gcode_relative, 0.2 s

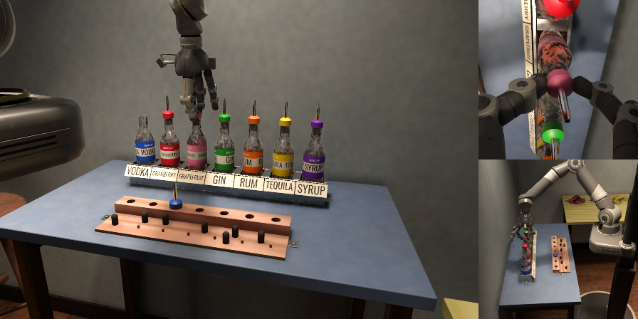R 625 79 233, 8 2 -100, 95 30 8, 25, tips 0 -23 174, 30 95 177, 0 25 177, -30 94 176. Camera -139 -516 406, 82 48 -31, 51 -86 1

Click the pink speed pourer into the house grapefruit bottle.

G91 G1 X-0.3 Y-0.1 Z0.0 A0.0 B0.0 C0.0 S9.3
